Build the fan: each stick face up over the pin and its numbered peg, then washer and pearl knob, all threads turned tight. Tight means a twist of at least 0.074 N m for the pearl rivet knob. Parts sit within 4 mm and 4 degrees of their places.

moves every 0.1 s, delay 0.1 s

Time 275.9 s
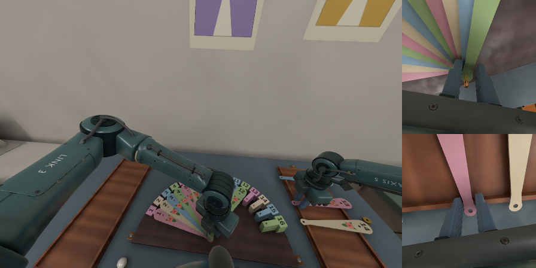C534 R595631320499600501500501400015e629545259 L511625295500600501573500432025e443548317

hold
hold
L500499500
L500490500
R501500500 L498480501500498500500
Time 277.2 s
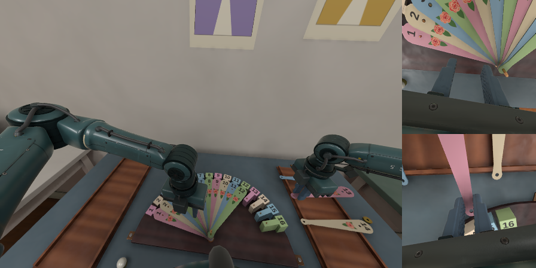C534 R584612316501600502509502400014e629538258 L489610303501600501598500478038e416539311

R454499486501490498500 L460498512500473500500
R454500486502489497500 L460498512501473500500
R454500486502489497500 L460499513500473501500
R453500486501489498500e473495533 L460498513500473501500
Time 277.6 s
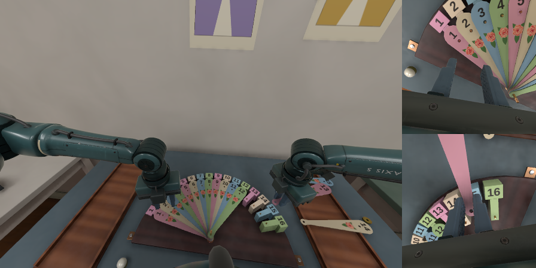C534 R563611310505600505525503403014e622537269 L471610308501600501598499519038e397539301

R454500486500489498500e468494534 L460498513500474500500
R454500486501490497500 L460498513500474500500
R454500486501490497500 L460498513500473500500
R454500485500489497500 L460498513500473500500
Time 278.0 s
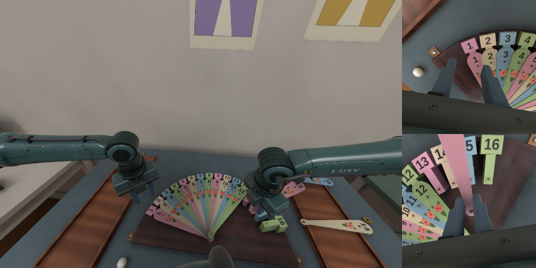C534 R543611304509599507541503409014e609535284 L453609314500600500582500557038e384540288

R453500486500489497500 L461498512500474500500
R454501486501490497500 L462498512500475500500
R459504487501491498500 L467498511500479501500
R466506489500492498500 L473498508500482501500
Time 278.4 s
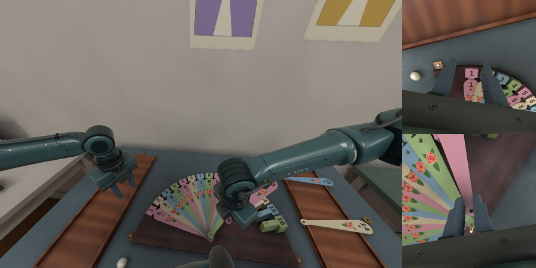C534 R522612297513599510556501417014e587535297 L435608319501600500553500585038e376542275

R478509493500495499500 L482499506500487500500
R489510496500497500500e486504504 L488500504500492500500
R496507499500499500500e493501502 L494500502
L499500501500499500500
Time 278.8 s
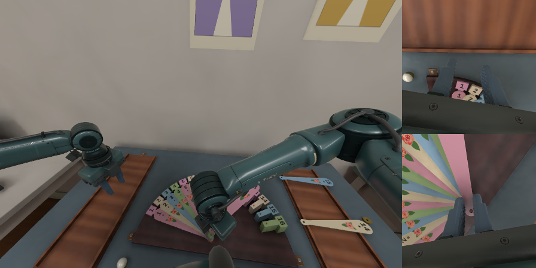C534 R512616293514598511563500422014e575538301 L426608322500600500534500594038e373543270

hold
hold
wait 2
R500501500
R500502501
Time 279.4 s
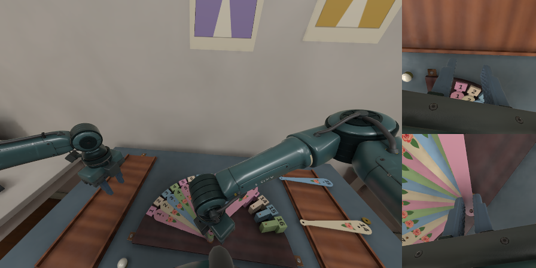C534 R512617293514598511563500422014e574538301 L425609322500600500533500595038e373543270

R500505501
R500508500
R499509499
R499508500
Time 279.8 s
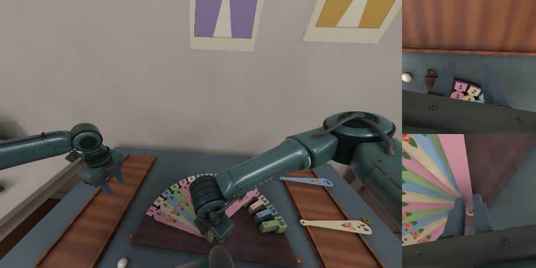C534 R512619294514598511563500422014e574540302 L426609322500600500533500594038e373543270

R499505500
hold
hold
hold
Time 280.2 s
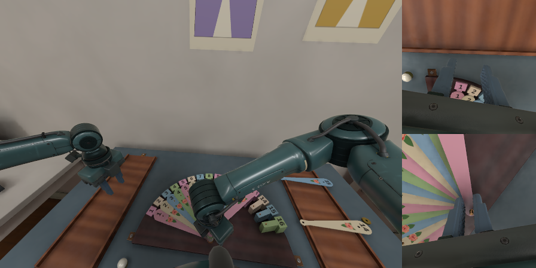C534 R511621294515598511562500422014e573541302 L425609322500600500533500594038e373543270

R500503500497500504500
R500506500494500508500
R500507500493500509500
R500506500494500507500
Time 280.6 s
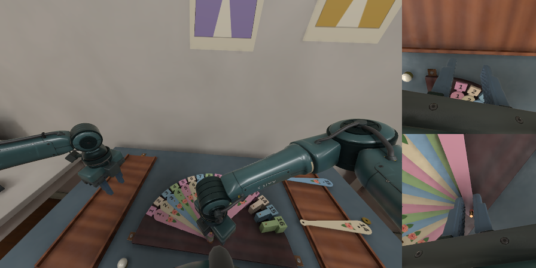C534 R511623294507600506562500422014e577543301 L425609322500600500533500594038e373543270

R500504500496500505500
R500503500498500503500
R500501500499500502500
hold
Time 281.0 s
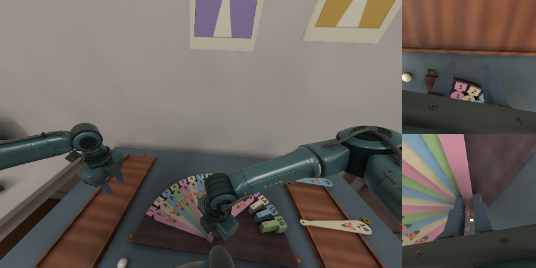C534 R511625294500600500563500422014e583546299 L425609322500600500533500594038e373543270

hold
hold
R501501500500500500511
hold
R500500500
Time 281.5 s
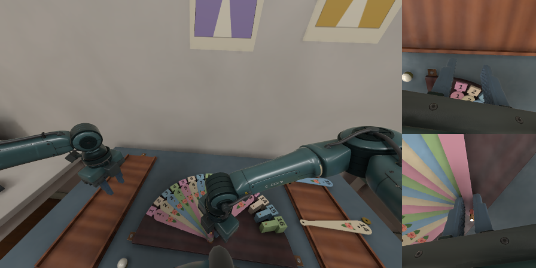C534 R511625294499600500562501422018e584546299 L426609322500600500533500594038e373543270

hold
R500494500
R500485500
R508477501500502500500
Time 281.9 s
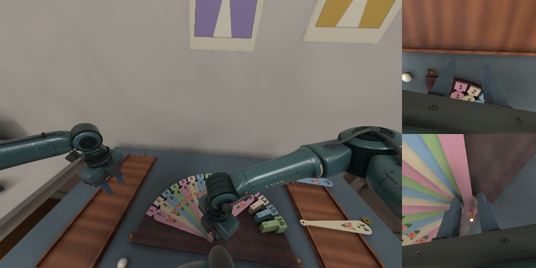C534 R511624294499600500562500422025e584546299 L426609322500600500533500594038e373543270

R522473503500506500500
R535478504500509500500
R544488505500511500500
R548496505499513499500
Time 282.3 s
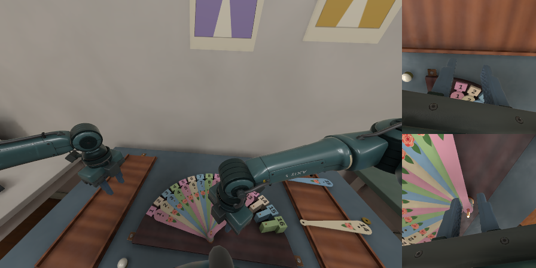C534 R520614295499600500556501417025e594539294 L426609323500600500533500594038e373543270

R550499505499513499500
R550500506500513500500e542497463
R549500505500513500500
R549500505500513499500
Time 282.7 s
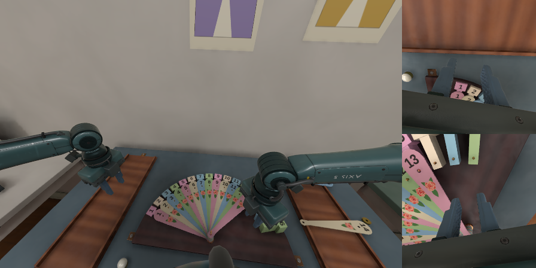C534 R542612297499600500538500408025e614538280 L425608322500600500533500594038e373543270

R549500505500512499500
R550501505500512500500
R550501505500513500500
R549501505500513499500
